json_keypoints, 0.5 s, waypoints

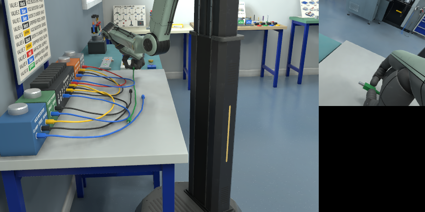R 79 -468 892, -5 -26 -96, -91 42 -7, 0, tips 23 41 129, 25 68 131, 8 53 78, -13 50 69. Base. Camera 783 1239 1357, -42 -84 -35, -89 45 -1
{"arm": {"points": [85.1, -436.9, 1007.3, 88.5, -472.7, 892.3, 70.0, -464.2, 890.9], "thumb": [22.5, 41.2, 128.6], "index": [24.5, 68.4, 130.8], "middle": [8.3, 53.0, 77.7], "ring": [-13.3, 50.0, 69.2]}, "base": [0.0, 0.0, 0.000]}

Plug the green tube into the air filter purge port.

{"arm": {"points": [38.1, -470.3, 1018.7, 48.9, -504.3, 903.7, 29.0, -499.8, 902.3], "thumb": [23.4, 52.2, 123.7], "index": [26.5, 57.1, 125.0], "middle": [8.3, 53.3, 77.0], "ring": [-14.0, 51.5, 68.5]}, "base": [0.1, 0.0, 0.000]}
